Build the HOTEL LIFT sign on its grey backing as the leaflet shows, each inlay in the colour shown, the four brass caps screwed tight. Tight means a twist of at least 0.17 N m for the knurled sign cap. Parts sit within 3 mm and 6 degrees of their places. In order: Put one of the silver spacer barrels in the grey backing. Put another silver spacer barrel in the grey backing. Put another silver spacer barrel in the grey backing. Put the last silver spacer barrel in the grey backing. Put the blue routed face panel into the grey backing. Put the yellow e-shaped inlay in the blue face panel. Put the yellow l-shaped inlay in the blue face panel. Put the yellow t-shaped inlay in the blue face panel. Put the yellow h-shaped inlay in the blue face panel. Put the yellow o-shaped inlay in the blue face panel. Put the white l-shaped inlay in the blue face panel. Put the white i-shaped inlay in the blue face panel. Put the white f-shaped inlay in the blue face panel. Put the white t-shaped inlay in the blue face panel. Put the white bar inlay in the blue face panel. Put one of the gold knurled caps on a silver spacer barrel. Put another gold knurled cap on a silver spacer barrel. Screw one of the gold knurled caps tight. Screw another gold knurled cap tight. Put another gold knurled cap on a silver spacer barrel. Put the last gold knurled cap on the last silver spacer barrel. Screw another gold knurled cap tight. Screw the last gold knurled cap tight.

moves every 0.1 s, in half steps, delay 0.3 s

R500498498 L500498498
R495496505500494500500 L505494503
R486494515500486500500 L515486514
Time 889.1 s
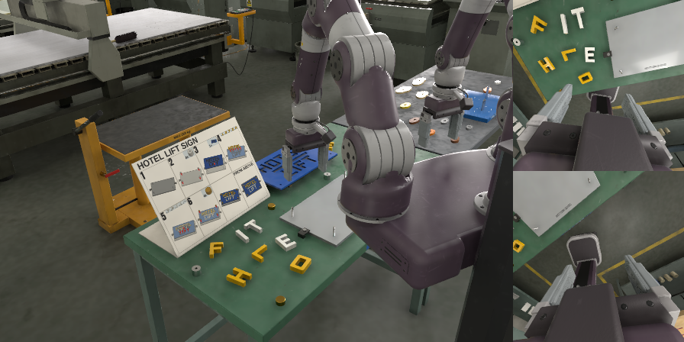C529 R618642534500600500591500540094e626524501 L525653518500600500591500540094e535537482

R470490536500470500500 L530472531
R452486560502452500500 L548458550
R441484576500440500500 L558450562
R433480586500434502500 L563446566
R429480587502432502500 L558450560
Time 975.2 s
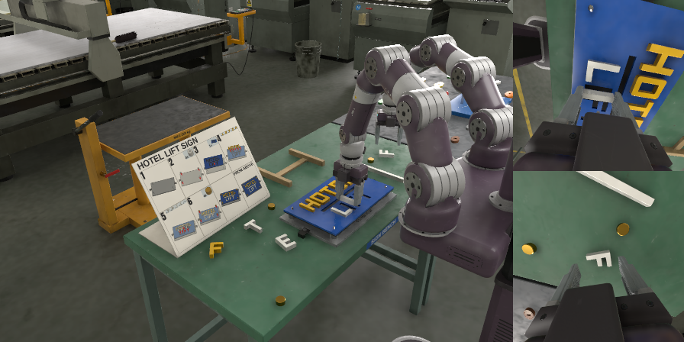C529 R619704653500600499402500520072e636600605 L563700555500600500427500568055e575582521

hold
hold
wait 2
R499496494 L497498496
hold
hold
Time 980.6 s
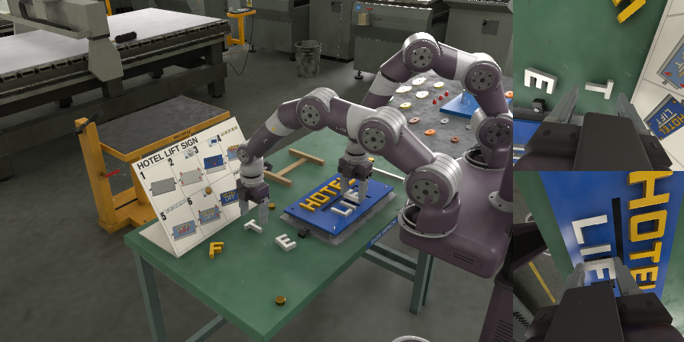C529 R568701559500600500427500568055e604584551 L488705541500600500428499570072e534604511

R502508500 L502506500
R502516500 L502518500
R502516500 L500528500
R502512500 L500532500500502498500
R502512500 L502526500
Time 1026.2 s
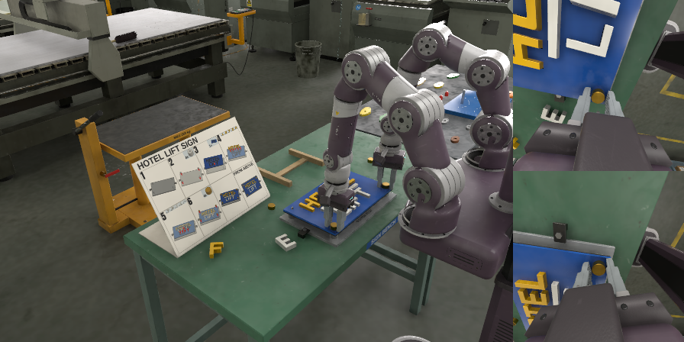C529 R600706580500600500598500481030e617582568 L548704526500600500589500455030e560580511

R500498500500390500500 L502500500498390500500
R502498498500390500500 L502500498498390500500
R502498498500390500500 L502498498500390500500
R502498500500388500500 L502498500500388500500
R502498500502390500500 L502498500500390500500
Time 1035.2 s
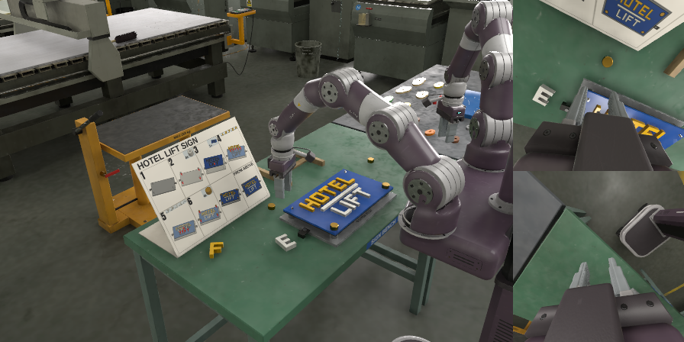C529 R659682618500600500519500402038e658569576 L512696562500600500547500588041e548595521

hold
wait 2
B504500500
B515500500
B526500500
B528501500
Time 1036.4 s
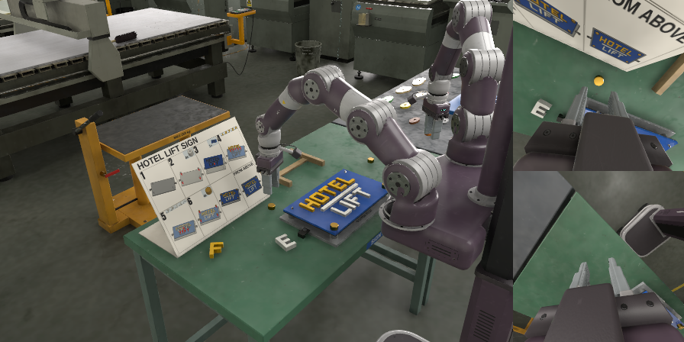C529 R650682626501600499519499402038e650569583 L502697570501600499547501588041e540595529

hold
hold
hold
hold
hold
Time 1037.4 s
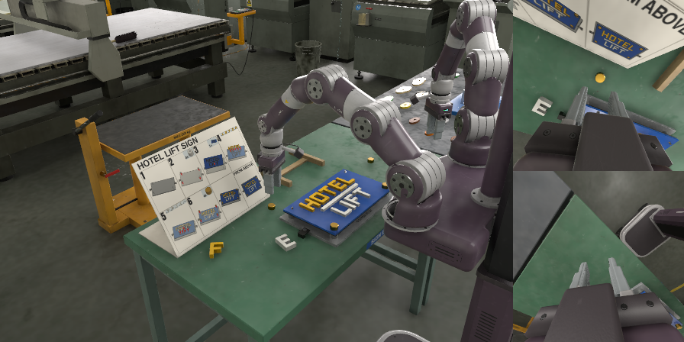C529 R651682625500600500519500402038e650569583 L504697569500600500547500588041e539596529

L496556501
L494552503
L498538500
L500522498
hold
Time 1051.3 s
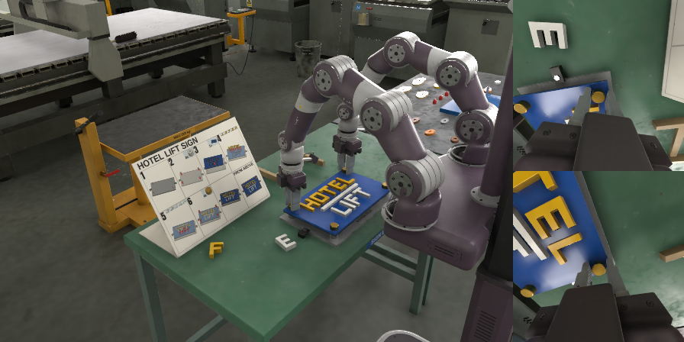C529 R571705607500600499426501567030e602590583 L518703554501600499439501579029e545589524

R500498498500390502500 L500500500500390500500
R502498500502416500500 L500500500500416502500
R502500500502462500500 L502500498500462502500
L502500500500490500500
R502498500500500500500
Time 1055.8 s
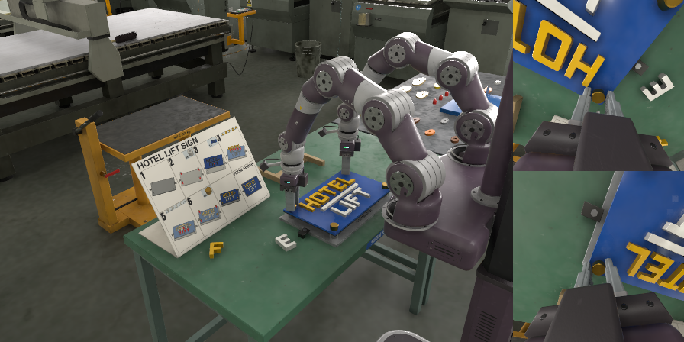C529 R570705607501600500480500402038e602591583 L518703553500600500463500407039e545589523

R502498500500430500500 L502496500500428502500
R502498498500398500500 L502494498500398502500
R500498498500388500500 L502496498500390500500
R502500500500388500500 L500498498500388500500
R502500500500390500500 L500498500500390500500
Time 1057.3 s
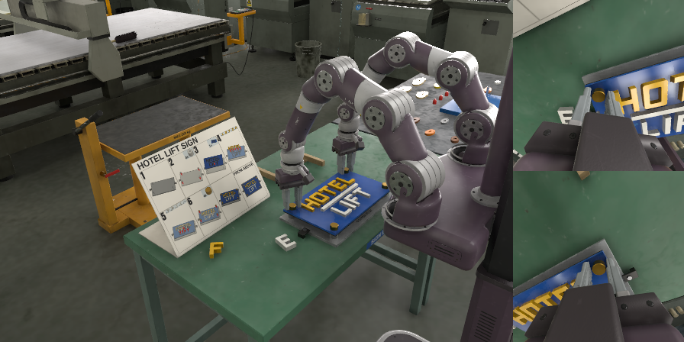C529 R570705607500600500576500565030e602590583 L518703553500600500586501551029e545589523

R502498498500388500500 L502498500500388500500
R502498500500390500500 L502498500500390502500
R502500500500390500500 L502498498500388502500
R502498498502390500500 L502498498500388500500
R502498498502390500500 L500498500500390500500
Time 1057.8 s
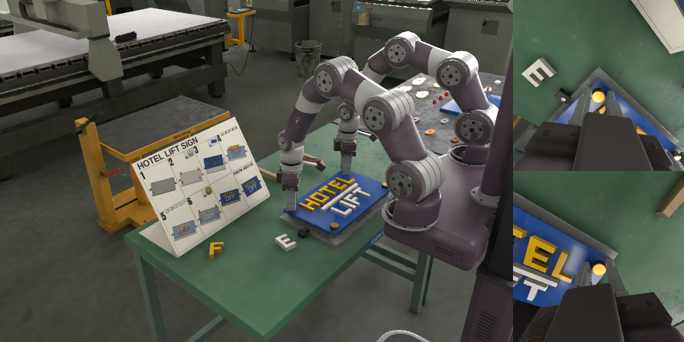C529 R571705607500600500481500598030e602590583 L518703553500600499497501600029e545589523

R500498498500388500500 L500498500500390500500
R500498500500390500500 L502500500500390502500
R502498500500390500500 L502502498500388502500
R502498500500390500500 L502500498500416500500
R502498498502392500500 L502498500500462500500
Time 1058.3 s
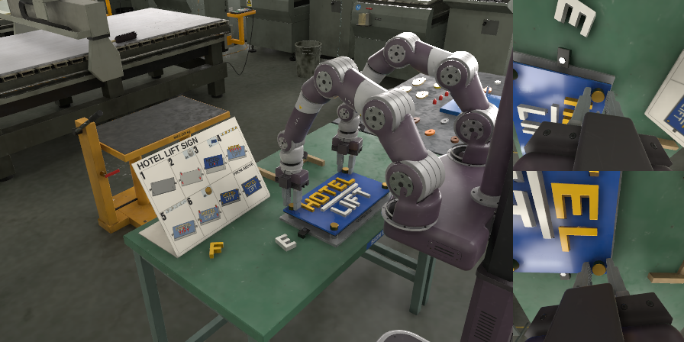C529 R570705607500600499405500531030e602590583 L518703553501600500411501546029e545589523

R502500498502418500500
R502498498500460500500
R502498500
hold
R502498500500500500500
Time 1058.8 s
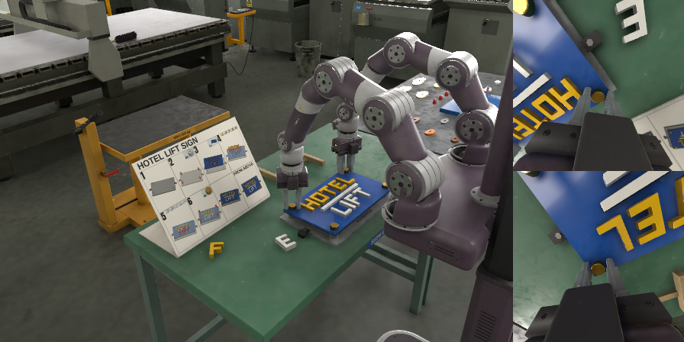C529 R570705607501600500416501445030e602590583 L518703553501600500400501498029e545589523

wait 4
R502500500
hold
hold
hold
R502498500500500500470 L502500502500498500471
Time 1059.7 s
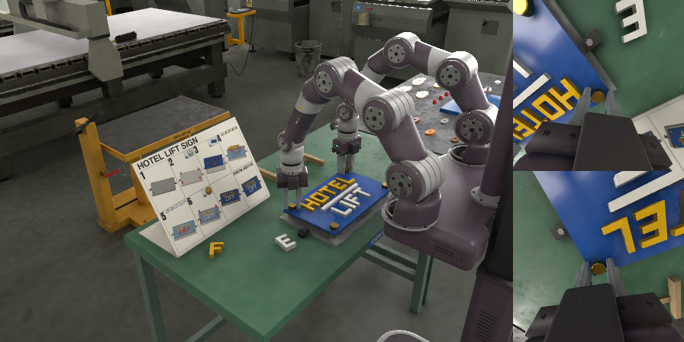C529 R571705607501600500417500444030e602591583 L518703553501600500400501499029e545589523

hold
hold
hold
R502498498500526500500 L502500500502526500500
R502498498500574502500 L502500500502574500500
R502498498500604502500 L502500500500606500500
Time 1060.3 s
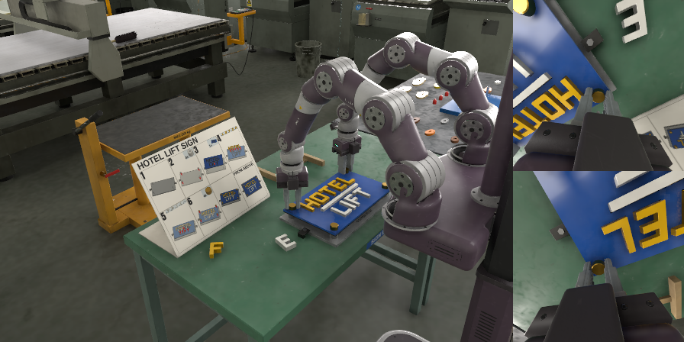C529 R571705607501600500417500444024e602591583 L519703553501600500400501498024e545589523

R502498498500614500500 L502500500500614500500
R502498498498616500500 L502500500502616500500
R502498498498616500500 L502500500502618498500
R502498498500614500500 L502500500500616500500
R502498500500614500500 L502500500500614500500
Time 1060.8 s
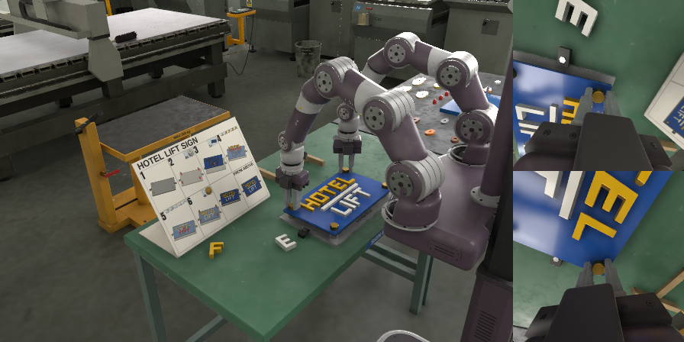C529 R571705607500600500405500532024e602591583 L518703553500600500438500578024e545589523

R502498500500616500500 L502500500500616500500
R500498500500614502500 L502500500500614500500
R500498500500614502500 L502500500500614500500
R500498500500616500500 L502500500500616498500
R500498500500616500500 L502500500500616498500
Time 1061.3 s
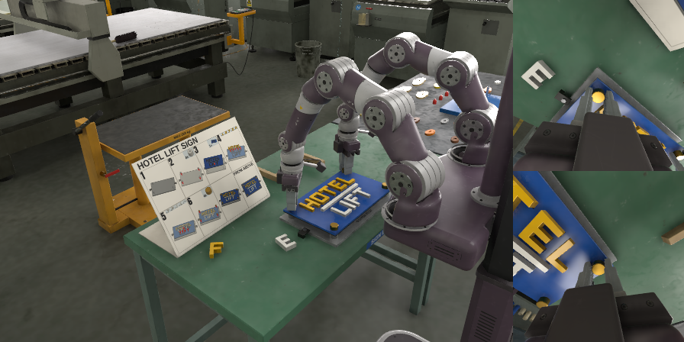C529 R571705607500600500486500599024e602590583 L518703553500600500542500591024e545589523

R500498500500616502500 L502500500500616500500
R502498500500616502500 L502500500500616500500
R502498500500614502500 L502500500500614500500
R502498500500616500500 L502500500500616500500
R502498500500614500500 L502500500500614498500
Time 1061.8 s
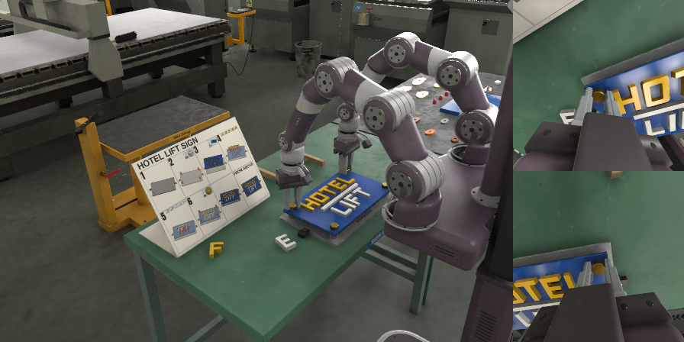C529 R571705607500600500582500557024e602591583 L519703554500600500600501503024e545589523

R502498500500616502500 L502500500500616498500
R502498500500616502500 L500500500502616500500
R502498500500614502500 L500498500502614500500
R502498500500616502500 L500498500500616500500
R502498500500616500500 L500498500500616500500
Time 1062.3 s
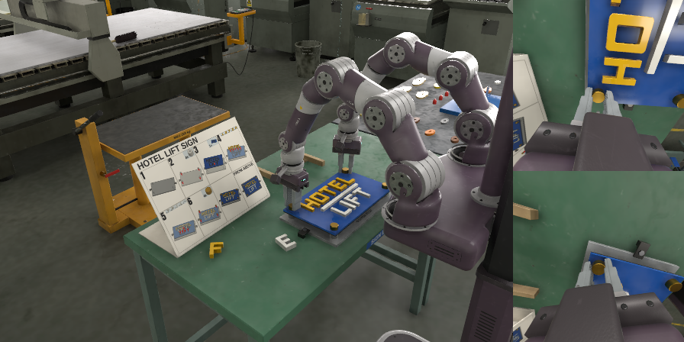C529 R571705607500600500588500453024e602591583 L519703554500600500548500412024e545589523

R502498500500614500500 L500498500500614500500
R502498500500590500500 L500498500502588500500
R502498500500544500500 L500498500502544500500
hold
hold
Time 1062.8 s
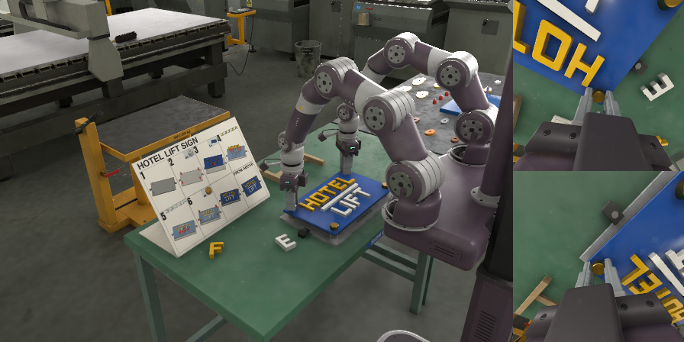C529 R571705607500600500505500400024e602591583 L519703553500600500450500413024e545590523

R502498500500498500514 L500498500500498500514
R502498500500498500506 L500498500500498500505
hold
R502498500500500500500 L505500503
R502498500500492500500 L504498499502492502500
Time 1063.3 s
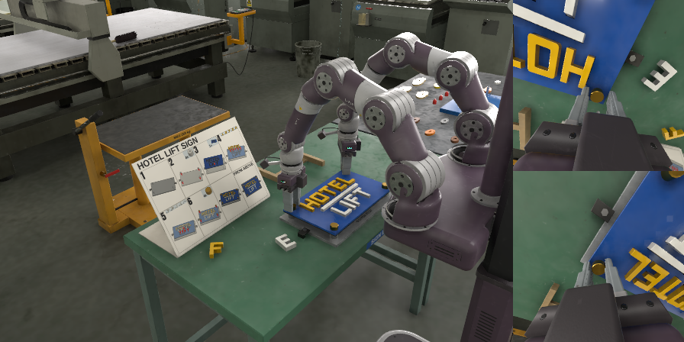C529 R570705607501600500501500400031e602591583 L518703553500600500446500416029e545590523

R502498498500452500500 L504496499502452502500
R502500498500412500500 L502494500500410500500
R502500500500392500500 L499494504500392500500
R502500502500388500500 L497494507500388502500
R502498500500390500500 L502498500500388502500
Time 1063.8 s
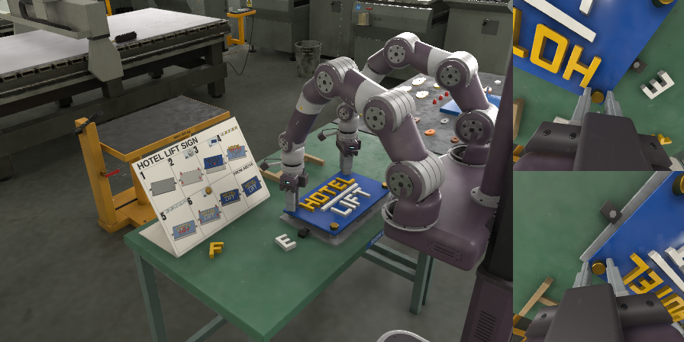C529 R571705607501600500535500406030e602591583 L519703553500600500477500403029e545589523

R502498498500390500500 L502498498500388502500
R502498498500390500500 L502498498500390500500
R500498500500390500500 L502498498500390500500
R500498500500390500500 L502498498500390500500
R502498498500390500500 L502498500500390500500
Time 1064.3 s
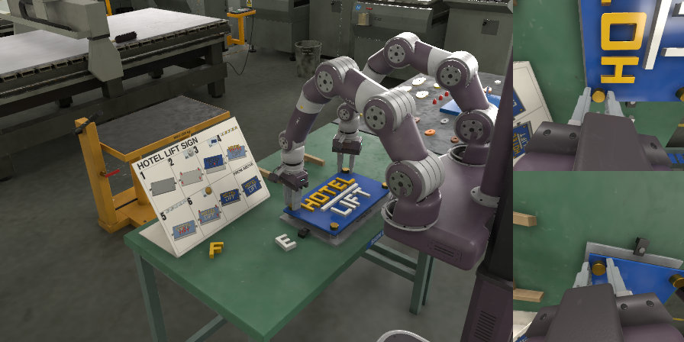C529 R571705607500600500599500485030e602591583 L519703554500600500574500433029e546589523

R502498498500390500500 L500498500500390500500
R502498500500388500500 L502498498500390500500
R502498500500390500500 L502498498500390500500
R500498498502390500500 L502498498500390500500
R500498498502388500500 L502498500498390500500
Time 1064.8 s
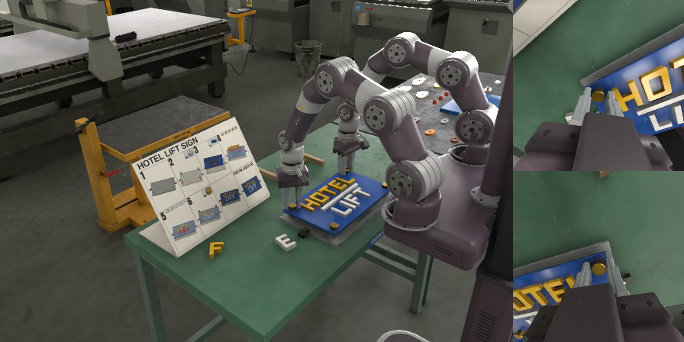C529 R571705607500600500561500579030e602591583 L519703554500600500595500532029e546589523

R502498498500388500500 L502498500498390500500
R502498500500390500500 L500500500500392502500
R502498500500390500500 L500500498500390502500
R502498500500388500500 L502498498500388502500
R502498500502388500500 L502498500500388500500
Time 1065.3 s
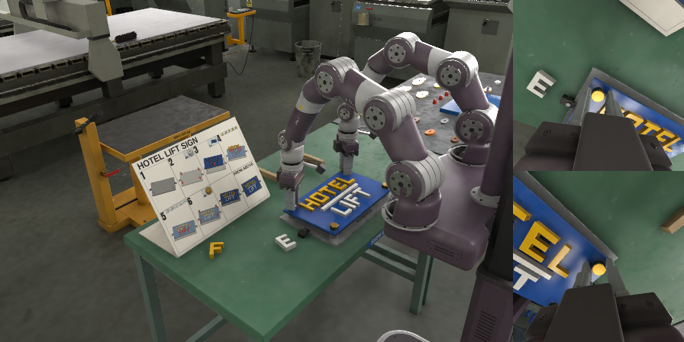C529 R571705607500600500461500592030e602590583 L519703554500600499520501598029e546589523

R502498498502390500500 L502498500500390500500
R502498498500388500500 L500498498500390502500
R502498498500390500500 L502498498500390502500
R502500500500396500500 L502498500500388502500
R502500500500438500500e500504502 L502500500500390500500e495498505
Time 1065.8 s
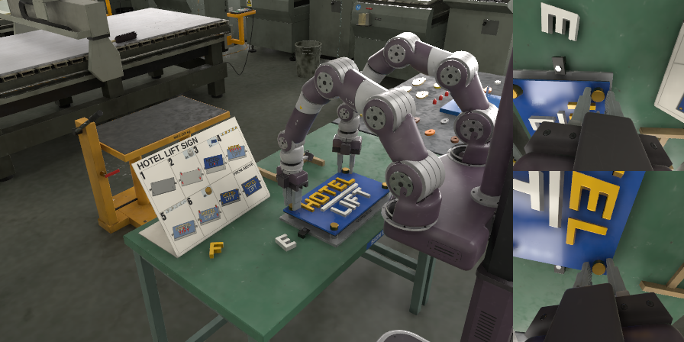C529 R571705607500600499401500510030e602591583 L518703554500600499424501565029e545590523

R502498498500480500500 L502500500500400500500
L502500498500438500500
L502500498500478502500
R500498500
hold
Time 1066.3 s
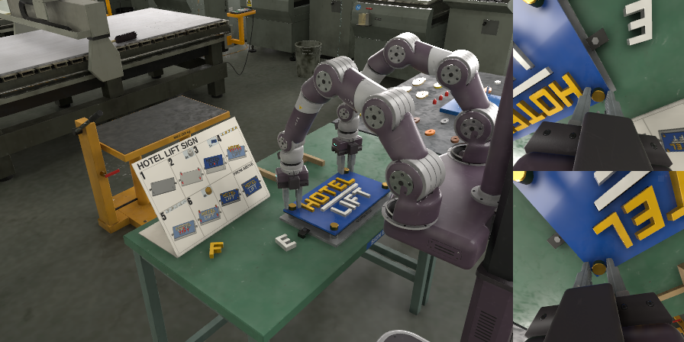C529 R571705607501600499408500461030e602591583 L519703554501600500402501480029e545589523

R502498500500500500470 L500500500500500500471
hold
hold
hold
R502498500500508500500 L502500500500510500500
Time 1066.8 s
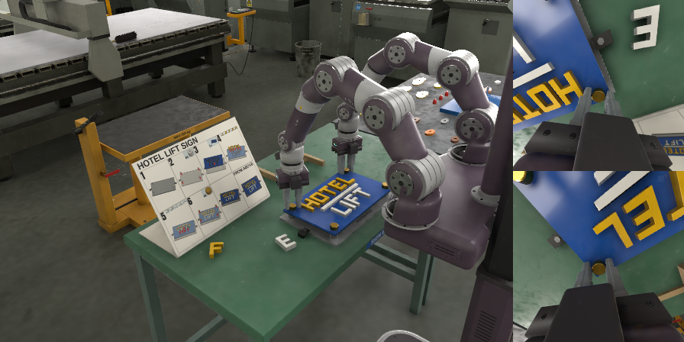C529 R571705607500600499408500461024e602591583 L519703554500600500402500478024e545589523

R502498500500550500500 L502500500500550500500
R502498500500594500500 L502500500500594500500
R502498500500612500500 L502500500500614500500
R502498500500614500500 L502500500500616500500
R502498500500614500500 L502500500500614498500
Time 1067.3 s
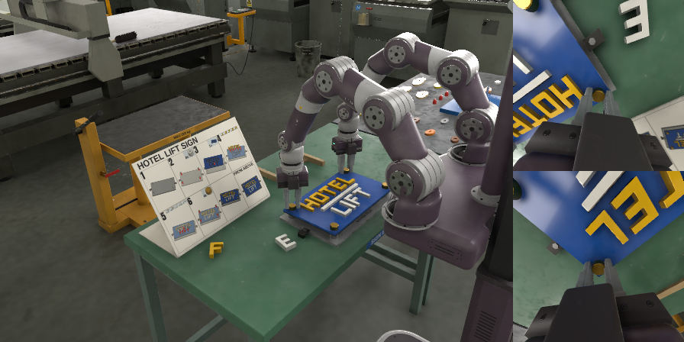C529 R571705607500600499400500498024e602591583 L519703554500600500401500515024e545589523

R502498500500614500500 L502500500500616498500
R502498500500614500500 L500500500500616498500
R502498500500614500500 L500500500500614500500
R502498500500616500500 L500500500500614500500
R502498500500618500500 L500500500500618500500
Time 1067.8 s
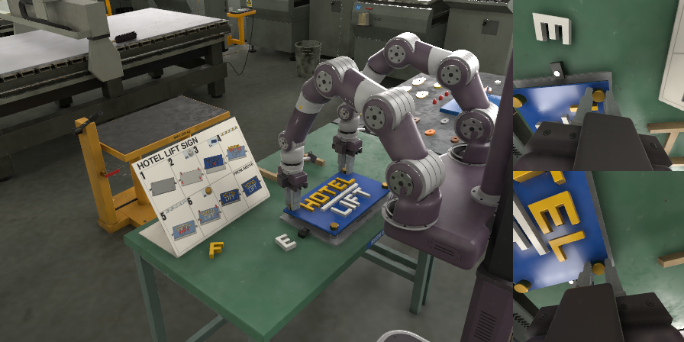C529 R571705607500600499452500588024e602591583 L519703554500600499469501595024e545589524

R502498500500616500500 L500500500500616500500
R502498500500614500500 L500500500500616500500
R502498500500614500500 L502502500500616500500
R502498500500614500500 L502502500500614498500
R502498500500616500500 L502502500500614498500
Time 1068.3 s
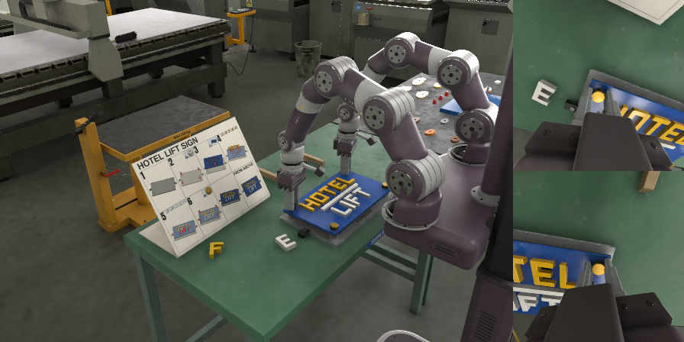C529 R571705607500600500557500582024e602591583 L518703554500600499571501570024e545589524

R502498500500616500500 L502502500502616500500
R502498500500614500500 L502500500502614500500
R502498500500614500500 L502502498500614500500
R502498500500614500500 L500502498500616500500
R502498500500616500500 L500502498500616500500
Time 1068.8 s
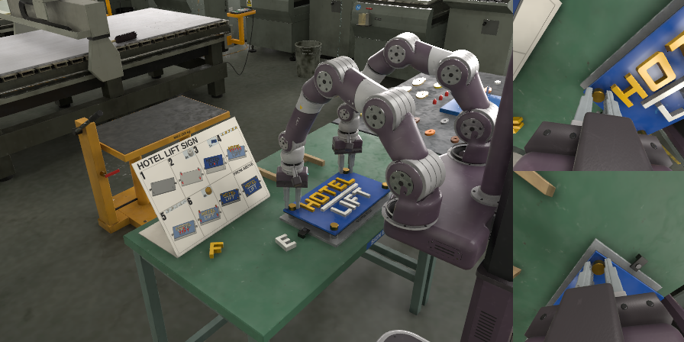C529 R571705607500600500599500486024e602591583 L519703554500600500595500468024e545589523

R502498500500616500500 L500502498500616500500
R502498500500616500500 L500502500500616500500
R502498500500616500500 L500502500500614500500
R502498500500608500500 L500502500500606500500
R502498500500566500500 L500500500500568500500
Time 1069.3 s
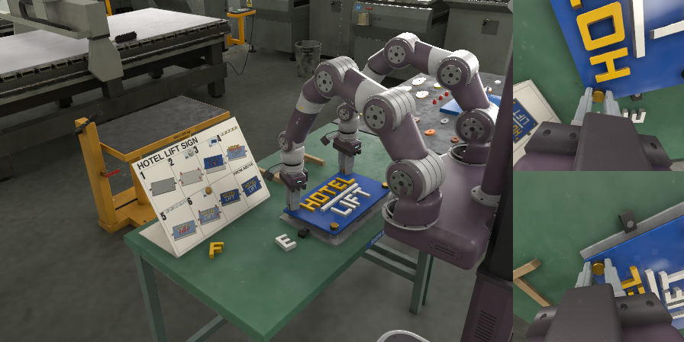C529 R571706607500600500532500405024e602591583 L519703554500600500514500401024e545589523

R502498500500522500500
hold
hold
R502498500500498500514 L500500500502500502515
R502498500500498500506 L500500500502500502505
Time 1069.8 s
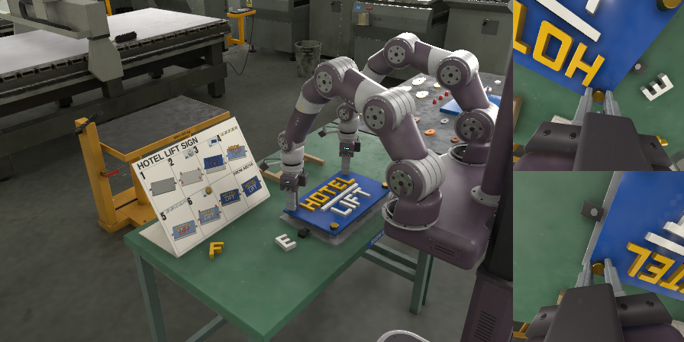C529 R571706607500600500481500402024e602591583 L519703553501600500463500407024e545589523

L500500500500498500500
hold
R502498498500492500500 L502498498500492500500
R502498498500454500500 L502496498500452500500
R502498498500412500500 L502494500500410500500
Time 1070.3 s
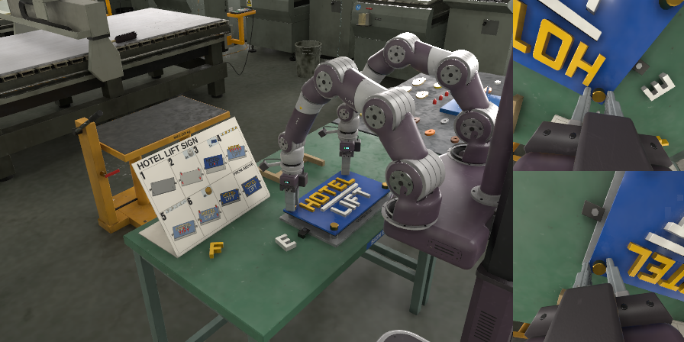C529 R571706607500600500481500402030e602591583 L518703554500600500463500407029e545589523

R500500500502392500500 L502496500500394502500
R500500500500388500500 L502498498500390502500
R502498498500390500500 L502498498500388500500
R502498498500390500500 L500498500500388500500
R502498498500388500500 L500498500500388500500
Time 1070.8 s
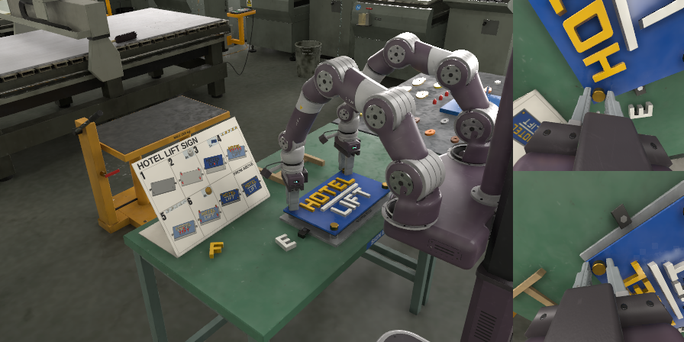C529 R571706607501600500555500417030e602591583 L519703554499600501539501408029e545589523

R502498500500390500500 L502498498500390500500
R502498500500390500500 L502498498500390500500
R500498500500388500500 L502498500500390500500
R500498500500390500500 L502498500500390500500
R502500498500392500500 L502498498500390500500
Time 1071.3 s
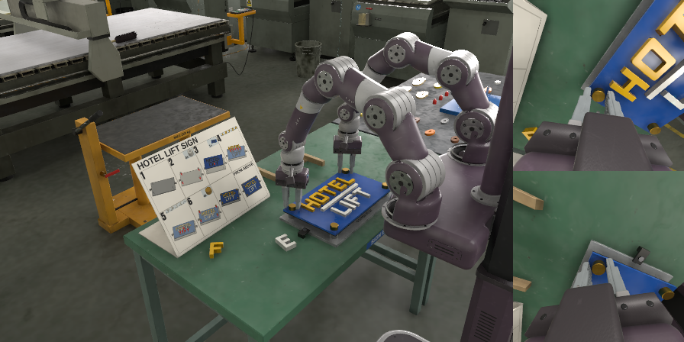C529 R571706607500600500600500509030e602591583 L518703554500600500600501491029e545589523

R502500498500390500500 L502498498500390500500
R502498498502388500500 L502498498500388500500
R502498500502388500500 L502498500500388500500
R502498498500390500500 L500498500500390500500
R502498498500388498500 L500500500500390500500
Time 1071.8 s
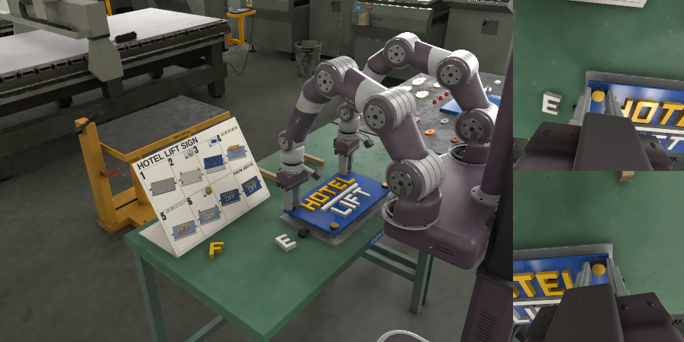C529 R571706607499600500541500591030e602591583 L519703553500600500557500582029e545589523

R502498500502390500500 L502500498500390500500
R502498500500390500500 L502498498500390500500
R502498498500390500500 L502498500500390500500
R500498498500388500500 L502498500500388502500
R502498500502388500500 L502498498500388502500
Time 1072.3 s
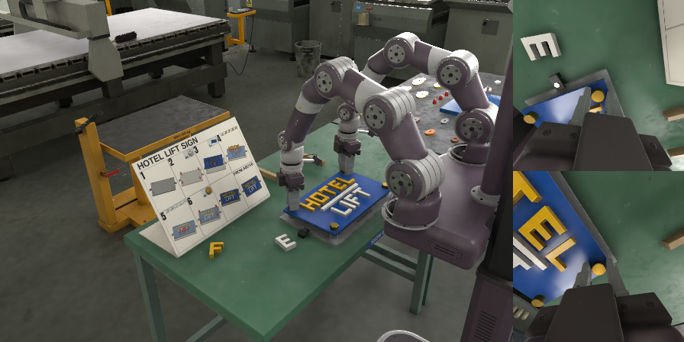C529 R571706607500600499441500580030e602591583 L518703554501600500456501590029e545589523

R502498500502390500500 L502500498500390500500
R502498498500398500500 L502502500500398500500
R500498498500436500500 L502500500500436500500
R502498500500478500500 L502498500500478500500
hold
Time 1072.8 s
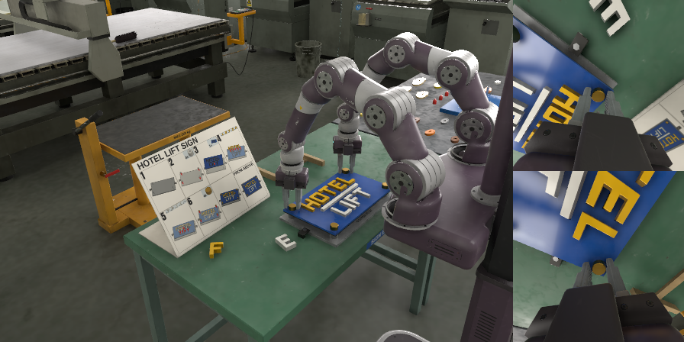C529 R571706607500600500401500490030e602591583 L519703554501600500400501508028e545589523

R502500500
hold
hold
R502498500500500500470 L500500502500500502471
hold
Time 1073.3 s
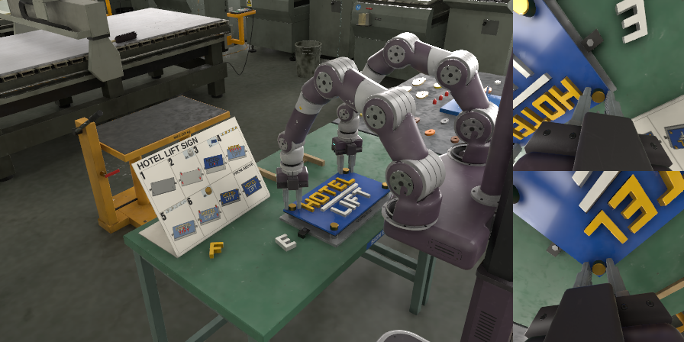C529 R571706607501600500402500480030e602591583 L519703553501600500400501498029e545589523

hold
hold
R502498500500526502500 L502498502502526500500
R502498500500570502500 L502498502502570500500
R502498500500600500500 L502500502502600500500
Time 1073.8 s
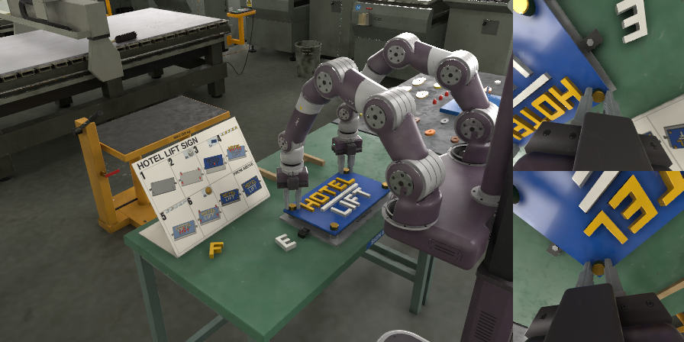C529 R571706607501600500402501480024e602591583 L519703553500600500400500498024e545590523

R502498500500610500500 L502498502500608500500
R502498500500612502500 L502498502500610498500
R502498500500612502500 L502498502500612498500
R502498500500610500500 L502498500502610498500
R502498500500610500500 L502498500500612500500
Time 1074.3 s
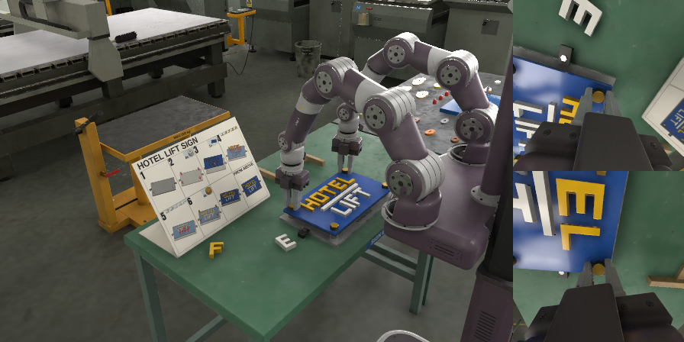C529 R571706607500600500423500564024e602591583 L518703553500600499433500574024e545589523

R502498500500610500500 L502498500500610500500
R502498500500610500500 L502498500500608500500
R502498500500612502500 L502498500500610500500
R502498500500612502500 L502498500500608500500
R502498500500612500500 L502498500500608498500
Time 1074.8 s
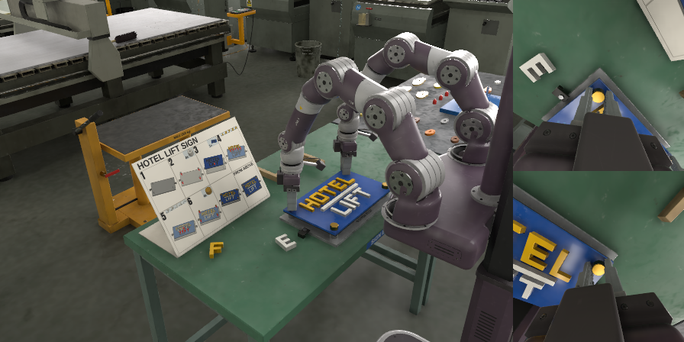C529 R571706607500600500517500598024e602591583 L518703554500600499530501595024e545589523

R502498500500610500500 L502498500500608498500
R502498498500610500500 L502498500502608500500
R502498498500610502500 L502498500502608500500
R502498498500610502500 L502498500500606500500
R502498498500610502500 L502498500500606500500
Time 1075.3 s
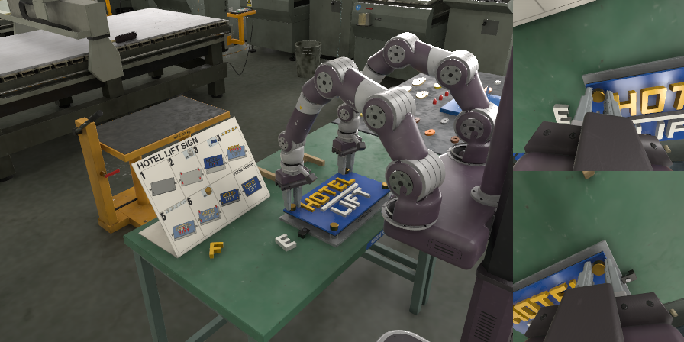C529 R571706607500600500595500532024e602591583 L518703554500600500598501522024e545589523

R502498498500612502500 L502498500500584500500
R502498498500610502500 L500498500500540500500
R502498498500612502500
R500498498500612502500
R500498498500586502500
